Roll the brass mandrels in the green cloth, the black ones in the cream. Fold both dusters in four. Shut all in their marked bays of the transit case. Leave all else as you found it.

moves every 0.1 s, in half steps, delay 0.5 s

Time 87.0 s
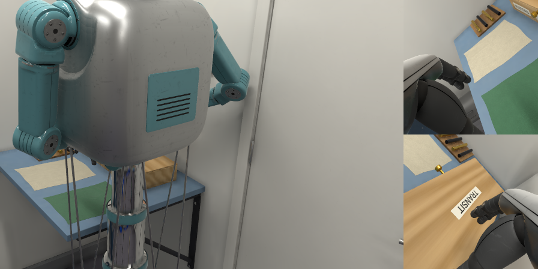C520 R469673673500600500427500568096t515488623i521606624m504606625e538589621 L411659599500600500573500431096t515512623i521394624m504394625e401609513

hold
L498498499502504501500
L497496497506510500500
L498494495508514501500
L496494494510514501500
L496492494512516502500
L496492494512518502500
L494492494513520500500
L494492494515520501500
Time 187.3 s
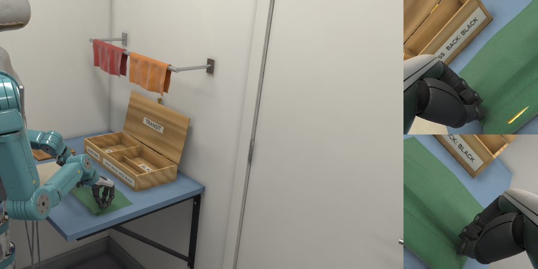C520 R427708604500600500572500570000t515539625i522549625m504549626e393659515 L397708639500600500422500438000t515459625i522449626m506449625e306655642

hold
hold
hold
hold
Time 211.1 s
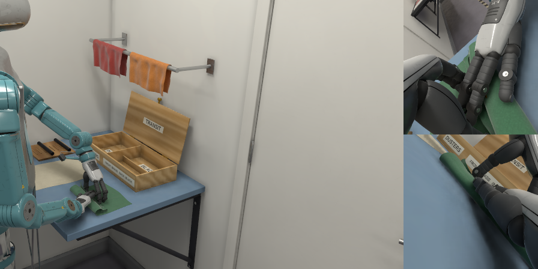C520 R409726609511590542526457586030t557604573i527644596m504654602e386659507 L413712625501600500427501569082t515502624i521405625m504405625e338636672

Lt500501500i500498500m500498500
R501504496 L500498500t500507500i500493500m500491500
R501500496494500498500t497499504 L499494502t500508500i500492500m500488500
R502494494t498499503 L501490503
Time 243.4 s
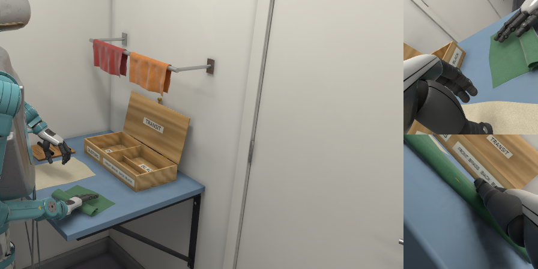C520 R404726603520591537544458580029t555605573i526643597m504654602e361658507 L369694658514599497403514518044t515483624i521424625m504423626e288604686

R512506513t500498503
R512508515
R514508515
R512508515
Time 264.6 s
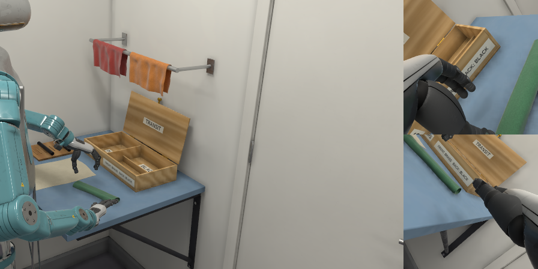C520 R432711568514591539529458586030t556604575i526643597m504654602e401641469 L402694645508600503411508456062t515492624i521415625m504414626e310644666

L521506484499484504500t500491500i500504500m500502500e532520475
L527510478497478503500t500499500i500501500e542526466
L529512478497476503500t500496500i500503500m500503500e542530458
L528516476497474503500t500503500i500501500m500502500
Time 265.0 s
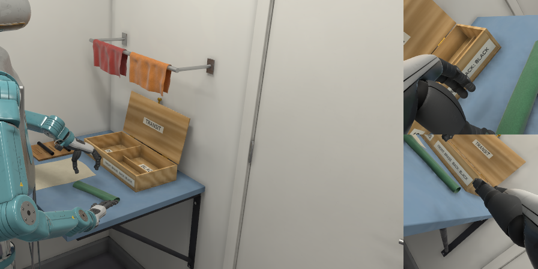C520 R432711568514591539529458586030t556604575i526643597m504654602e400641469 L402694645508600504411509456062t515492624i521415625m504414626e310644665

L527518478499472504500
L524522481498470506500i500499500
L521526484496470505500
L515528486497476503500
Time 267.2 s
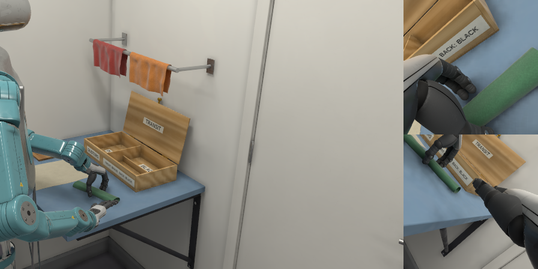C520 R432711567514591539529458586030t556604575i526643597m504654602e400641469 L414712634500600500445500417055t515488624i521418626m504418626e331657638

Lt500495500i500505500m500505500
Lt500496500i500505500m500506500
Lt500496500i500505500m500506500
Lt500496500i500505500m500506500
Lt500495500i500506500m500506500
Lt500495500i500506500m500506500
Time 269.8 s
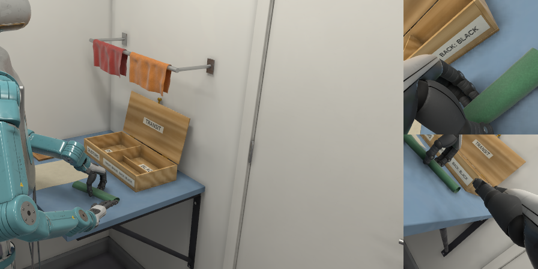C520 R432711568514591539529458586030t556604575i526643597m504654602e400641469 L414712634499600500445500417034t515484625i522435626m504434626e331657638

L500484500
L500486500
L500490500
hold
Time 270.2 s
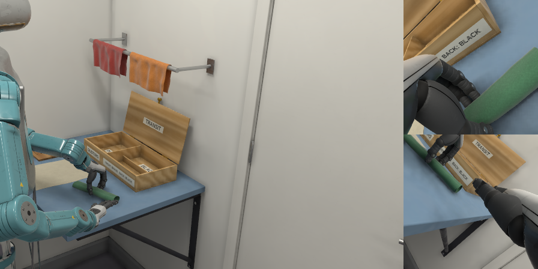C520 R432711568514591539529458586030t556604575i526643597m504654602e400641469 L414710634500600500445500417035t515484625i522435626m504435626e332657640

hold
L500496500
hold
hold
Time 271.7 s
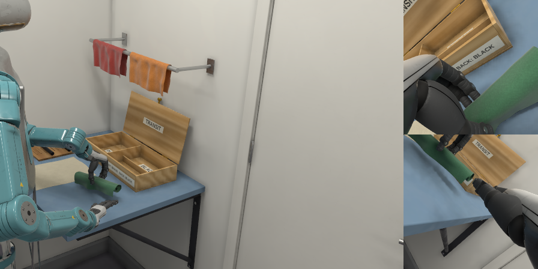C520 R432711568514591539529458586030t556604575i526643597m504654602e400641469 L416699637500600500445500417034t515484625i522435626m505435626e333656642

L521474543500510500500
L524476547500512500500
L525480549500512500500
L525486549500510500500
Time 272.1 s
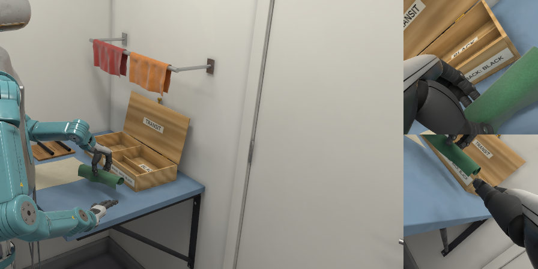C520 R432711567514591539529458586030t556604575i526643597m504654602e400641469 L418693642500600500441500419034t515484625i522435626m505435626e335654646

L526492545498510499500
L530494549499508497500
L533496552501508498500
L533496552500508500500
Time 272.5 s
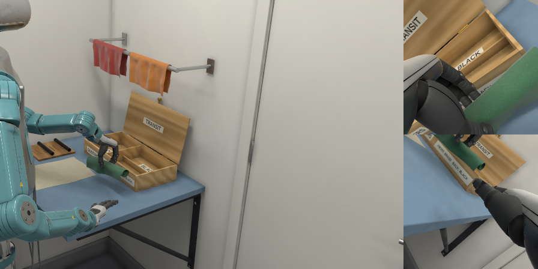C520 R432711568514591539529458586030t556604575i526643597m504654602e400641469 L423688652500600500434500425034t515484625i522435626m505435626e337651652

L533496552500506500500
L531496549500506500500e522478521
L528498542500508500500e521480518
L522498533501506498500m500509497e515484512
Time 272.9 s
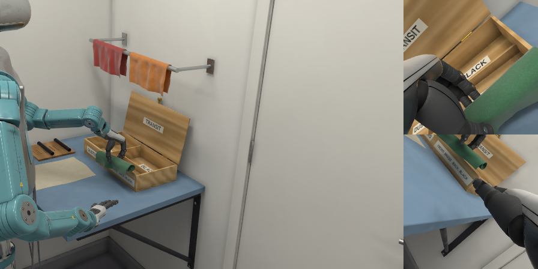C520 R432711568514591539529458586030t556604575i526643597m504654602e400641469 L429687662500600500429500429034t515484625i522435626m505435626e339647657

L515500524501506498500
L510502514t501477496m500509497
L506510506500502500500
L504520501i499514496
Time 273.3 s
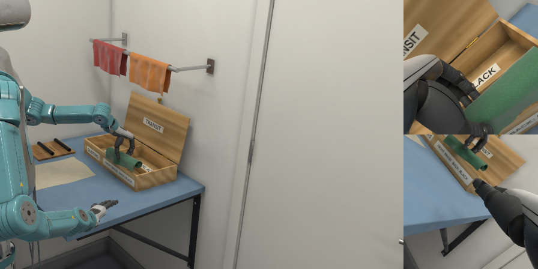C520 R432711568514591539529458586030t556604575i526643597m504654602e400641469 L436688673499600500426499433034t515484625i522435626m505435626e344643661

L501528503t501477495m500510496
L500532500
L500530500t501476495i499515495
L500516500
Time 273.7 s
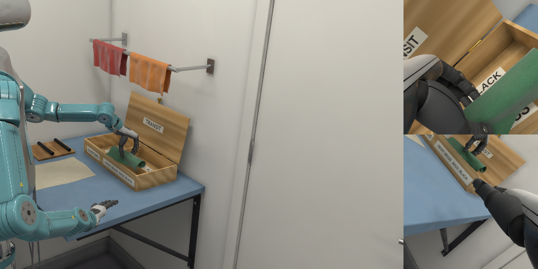C520 R432711568514591539529458586030t556604575i526643597m504654602e400641469 L440689678500600500423500436033t515484625i522435626m504435626e347641663

L500502500
hold
hold
hold
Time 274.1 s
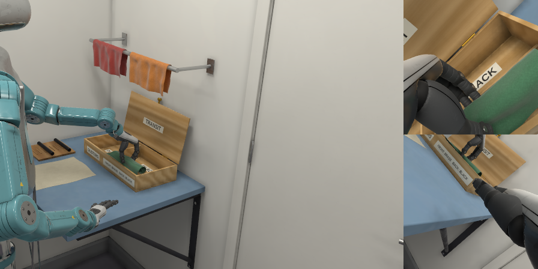C520 R432711568514591539529458586030t556604575i526643597m504654602e400641469 L440696678500600500423500436033t515484625i522435626m504435626e348641661

hold
hold
hold
hold
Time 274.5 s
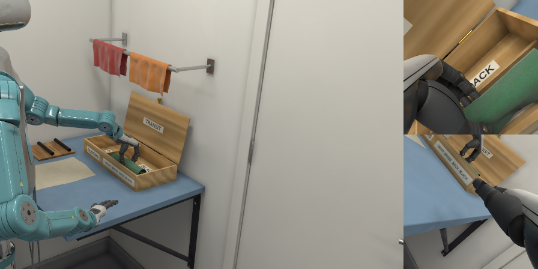C520 R432711568514591539529458586030t556604575i526643597m504654602e400641469 L440698678500600500423500436033t515484625i522436626m504435626e348642660

hold
hold
hold
hold
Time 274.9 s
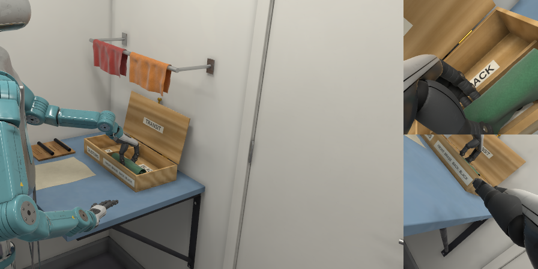C520 R432711568514591539529458586030t556604575i526643597m504654602e400641469 L440698678500600500423500436033t515484625i522436626m504435626e348642660

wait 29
L500496500
L502502501
L502510501
L500516500
L500518500
L500518500
L500516500
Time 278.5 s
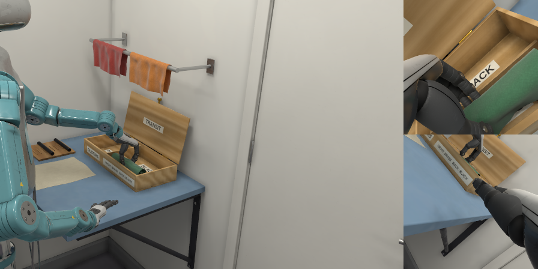C520 R432711568514591539529458586030t556604575i526643597m504654602e400641469 L440698678500600500423500436033t515484625i522436626m504435626e348642660

L500514500
L500510500
L500504500
hold
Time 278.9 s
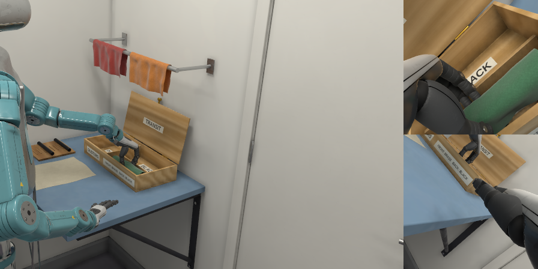C520 R432711568514591539529458586030t556604575i526643597m504654602e400641469 L440702679500600500423500436033t515484625i522436626m504435626e349642659

hold
hold
L500498500
L500502500
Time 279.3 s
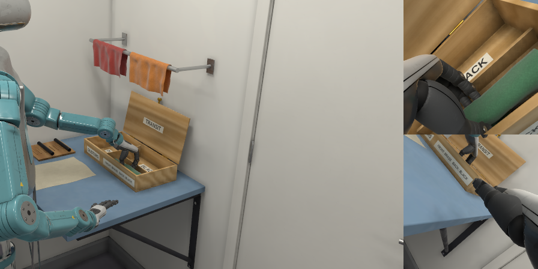C520 R432711568514591539529458586030t556604575i526643597m504654602e400641469 L440706679500600500423500436033t515484625i522436626m504435626e350643658

L501504498
L501506498
L500504500
L498504499
L498506499
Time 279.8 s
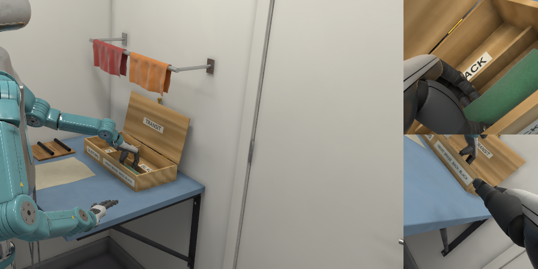C520 R432711568514591539529458586030t556604575i526643597m504654602e400641469 L440707679500600500423500436033t515484625i522436626m504435626e350643658

L498496499
hold
hold
hold
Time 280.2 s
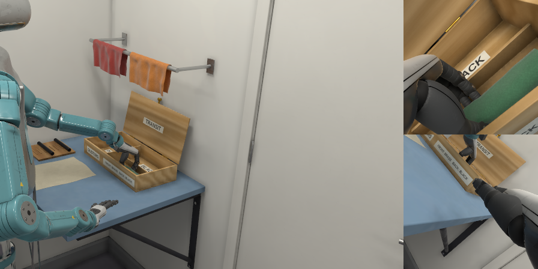C520 R432711568514591539529458586030t556604575i526643597m504654602e400641469 L441708679500600500423500436033t515484625i522436626m504435626e350643657

hold
hold
L498496499
L498496499499500504500
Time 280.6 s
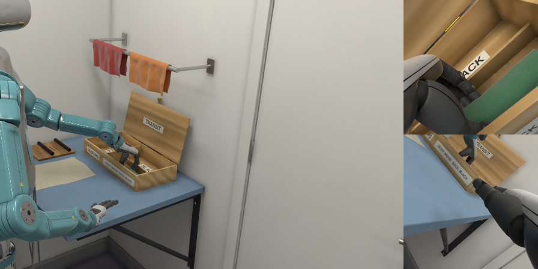C520 R432711568514591539529458586030t556604575i526643597m504654602e400641469 L441708679500600500423500436033t515484625i522436626m504435626e350643657

L499496502495502509500
L501496503492502510500
L502496501490500509500
L503498499494500506500
L502498501496500505500
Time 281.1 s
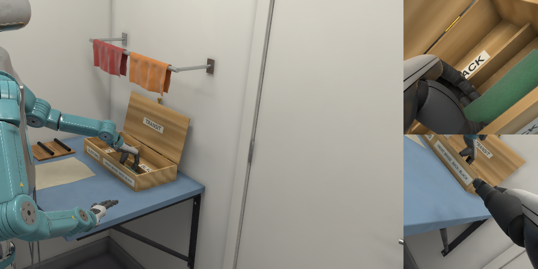C520 R432711568514591539529458586030t556604575i526643597m504654602e400641469 L440708679499600500423499436033t515484625i522436626m504435626e350643657

L502500501
L502502501
hold
L500496500
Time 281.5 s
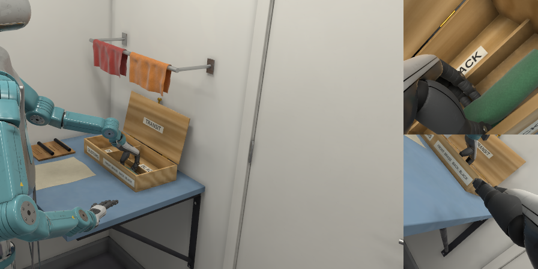C520 R432711568514591539529458586030t556604575i526643597m504654602e400641469 L440708679492599494423490437033t515484625i522436626m504435626e354641657

hold
hold
hold
hold
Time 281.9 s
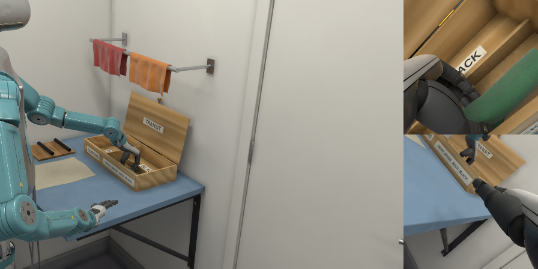C520 R432711567514591539529458586030t556604575i526643597m504654602e400641469 L440708679491599493423489437033t516484625i522436626m504436626e355640657

hold
L502498501t501477495i499514496m500509497
L502496501t500482497i499507497m500504498
L500494500t500489499i499498499m500497499
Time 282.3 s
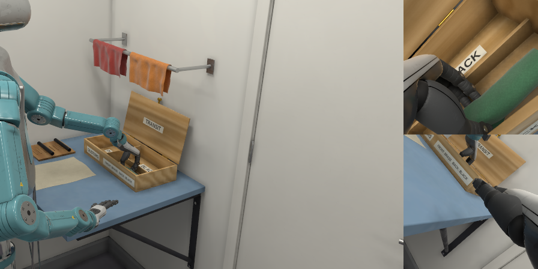C520 R432711568514591539529458586030t556604575i526643597m504654602e400641469 L440708679491599493423488437033t516484625i522436626m504436626e355640657

L500492500t499494499i499493499m500493499
Lt499494499i500494499m500493499
L497498501i500494500m500493500
L499498502t500501500m500494500
L499498502m500494500
Lm500494501
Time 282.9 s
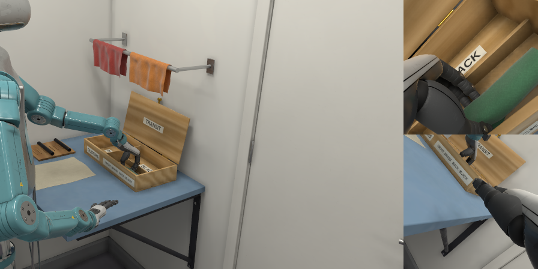C520 R432711567514591539529458586030t556604575i526643597m504654602e400641469 L440708679491599493423488437033t516483625i521434626m504435626e355640657

Lm500494501
hold
Lm500494501
L502500501m500494502
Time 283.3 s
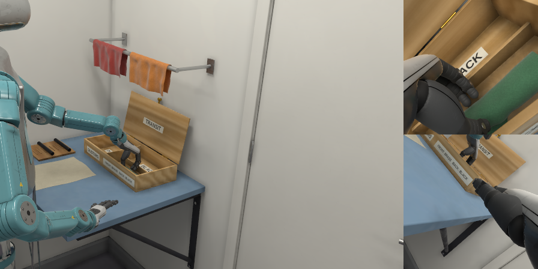C520 R432711567514591539529458586030t556604575i526643597m504654602e400641469 L440707679491599493423488437032t515477624i521428625m504431624e355640658

L500492500m500493502
L498480499
L496474499
L497468497500500500500m500503499
L498464499504500495500m500505499
L498462499507500492500
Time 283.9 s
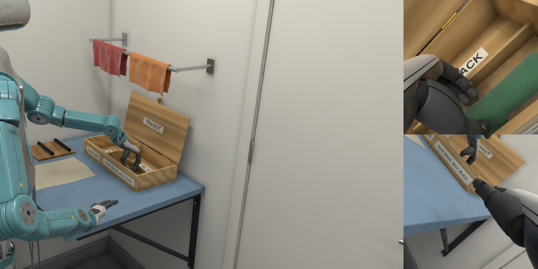C520 R432711567514591539529458586030t556604575i526643597m504654602e400641469 L440706679491599493423488437034t515478624i521428625m504429625e355640658

L496462499507500492500
L496466501506500494500
L497470501505500493500
L497474501505500493500
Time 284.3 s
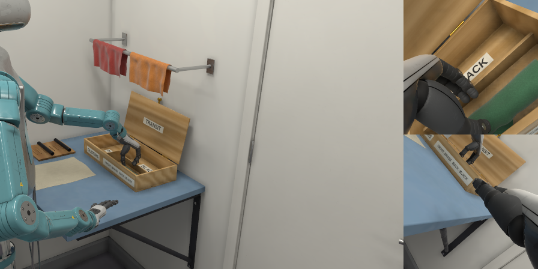C520 R432711567514591539529458586030t556604575i526643597m504654602e400641469 L440699678492599493423489437036t515478624i521428625m504425626e353640660

L498486499
hold
L500500500
hold
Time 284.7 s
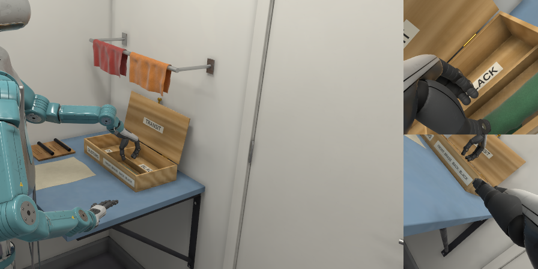C520 R432711567514591539529458586030t556604575i526643597m504654602e400641469 L439692679497600499423497436034t515478624i521428625m504428625e349641662

L498498499t500504500i500497500m500497500
L484496497500502500500t500509500i500491500m500491500
L468494493500504500500t500514500i500486500m500486500
L459492490500506500500t500517500i500483500m500483500
L453492488500508500500t500517500i500484500m500484500
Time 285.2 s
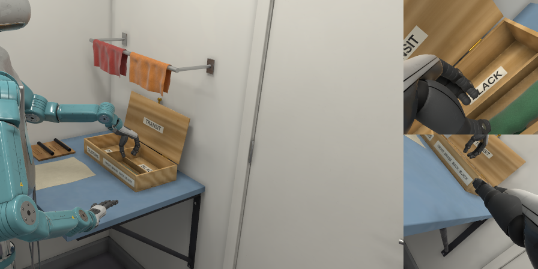C520 R432711567514591539529458586030t556604575i526643597m504654602e400641469 L439689679500600500423500436034t515478624i521428625m504428625e347641662

L448492486500508500500i500489500m500489500
L444494485499508502500e444498521
L442496484499508502500
L438500484498510499500
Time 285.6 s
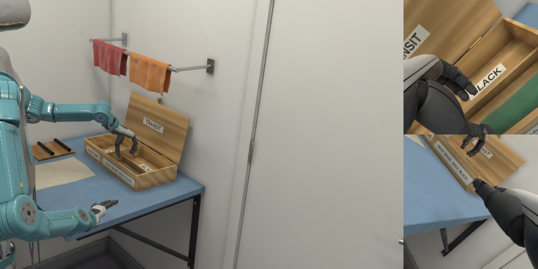C520 R432711567514591539529458586030t556604575i526643597m504654602e400641469 L435688678500600500422500438054t515488624i521418625m504418625e343642664

L435502481498510499500
L431506480499510502500
L427510479499510502500
L425514478500510500500
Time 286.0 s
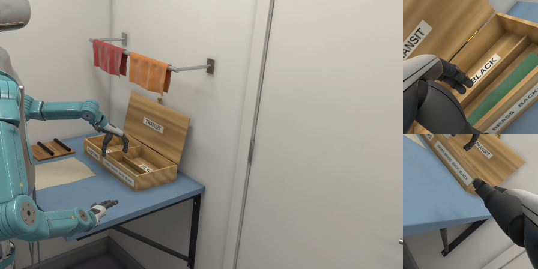C520 R432711567514591539529458586030t556604575i526643597m504654602e400641469 L423686674500600501418500443082t515502624i521404625m504405625e332642667

L425518478500510500500
L425522478499510502500
L431526480499510502500
L437528480500510500500e447468507
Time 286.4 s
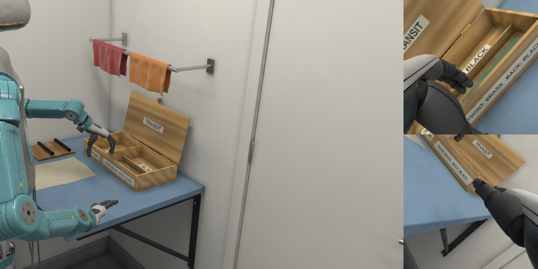C520 R432711567514591539529458586030t556604575i526643597m504654602e400641469 L409687670500600500414500449083t515502624i521404625m504404625e317641670

L445530483500510500500
L452530485500508500500
L462532489499506502500
L469534491499504502500
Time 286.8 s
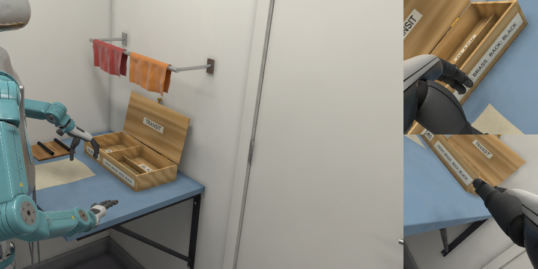C520 R432711567514591539529458586030t556604575i526643597m504654602e400641469 L392691665500600500410500456083t515502624i521404625m504404625e301636671

L475542493
L479546493
L485546495
L489542496
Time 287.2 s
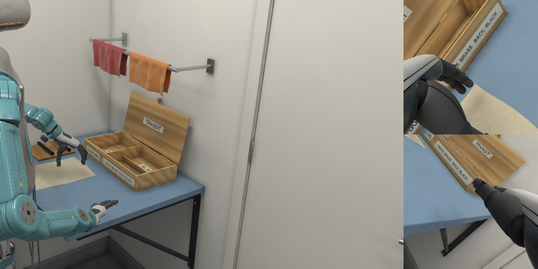C520 R432711567514591539529458586030t556604575i526643597m504654602e400641469 L381698662500600500408500462083t515502624i521404625m504404625e290631672

L494524498
L498508499
hold
hold
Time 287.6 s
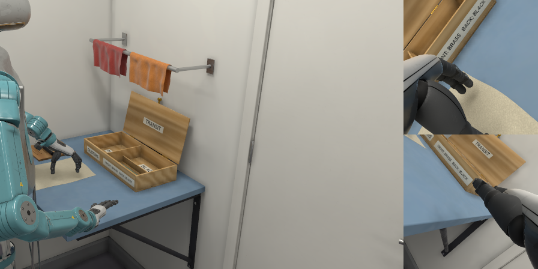C520 R432711567514591539529458586030t556604575i526643597m504654602e400641469 L376707660499600500407500463083t515502624i521404625m504404625e287632669

hold
hold
L500502500
L500504500
L500504500
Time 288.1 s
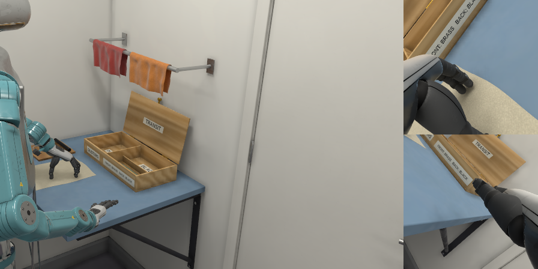C520 R432711567514591539529458586030t556604575i526643597m504654602e400641469 L375711660499600500407500463083t515502624i521404625m504404625e287634667

L500504500
L500504500
L500504500
L499504502
hold
Lm500499500
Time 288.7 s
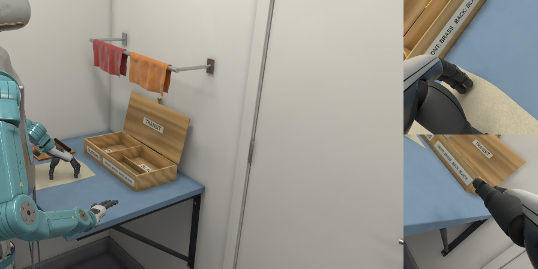C520 R432711567514591539529458586030t556604575i526643597m504654602e400641469 L375712660500600500407500463083t515502624i521404625m504404625e287634666

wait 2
L502504494m500499500
L508504488
L515504482
L518502479m500499501
L519502475
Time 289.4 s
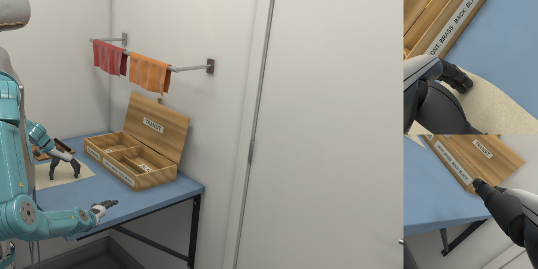C520 R432711567514591539529458586030t556604575i526643597m504654602e400641469 L375712660500600500407500463083t515502624i521404625m504405625e287634666

L520504473m501499501
L523504472
L523504470m501500500
L524504468m501501500
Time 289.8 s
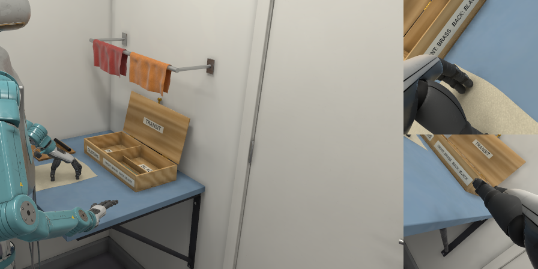C520 R432711567514591539529458586030t556604575i526643597m504654602e400641469 L377712657500600500407500463083t515502624i521404625m504404625e288636664

L526504469
L526504467
L527504465
L529504466m500501501
